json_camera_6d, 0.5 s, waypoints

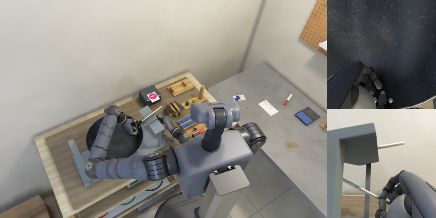R -55 86 1695, -82 4 57, -10 -99 -6, 0, tips 17 41 105, 19 55 107, 7 45 63, -11 43 56, -22 42 51. L -150 106 1583, 70 -4 71, 13 -97 -18, 4, tips 18 -33 106, 18 -61 108, 7 -44 74, -10 -41 66, -21 -39 60. Base. Camera 1478, 2 -62 -78
{"right": {"position": [-0.055, 0.086, 1.695], "rotation": [-0.559, 0.107, -0.822, -0.096, -0.993, -0.064], "gripper": 0.000, "thumb": [0.017, 0.041, 0.105], "index": [0.019, 0.055, 0.107], "middle": [0.007, 0.045, 0.063], "ring": [-0.011, 0.043, 0.056], "little": [-0.022, 0.042, 0.051]}, "left": {"position": [-0.150, 0.106, 1.583], "rotation": [-0.701, -0.222, 0.678, 0.134, -0.974, -0.181], "gripper": 0.004, "thumb": [0.018, -0.033, 0.106], "index": [0.018, -0.061, 0.108], "middle": [0.007, -0.044, 0.074], "ring": [-0.010, -0.041, 0.066], "little": [-0.021, -0.039, 0.060]}, "base": [0.000, 0.000, 0.000]}

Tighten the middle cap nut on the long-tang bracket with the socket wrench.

{"right": {"position": [-0.055, 0.086, 1.695], "rotation": [-0.558, 0.108, -0.823, -0.097, -0.993, -0.065], "gripper": 0.000, "thumb": [0.021, 0.063, 0.091], "index": [0.028, 0.026, 0.073], "middle": [0.007, 0.045, 0.063], "ring": [-0.010, 0.043, 0.056], "little": [-0.022, 0.042, 0.051]}, "left": {"position": [-0.149, 0.106, 1.585], "rotation": [-0.701, -0.222, 0.678, 0.134, -0.974, -0.181], "gripper": 0.000, "thumb": [0.017, -0.033, 0.106], "index": [0.019, -0.052, 0.108], "middle": [0.007, -0.044, 0.074], "ring": [-0.010, -0.041, 0.066], "little": [-0.021, -0.039, 0.060]}, "base": [0.000, 0.000, 0.000]}
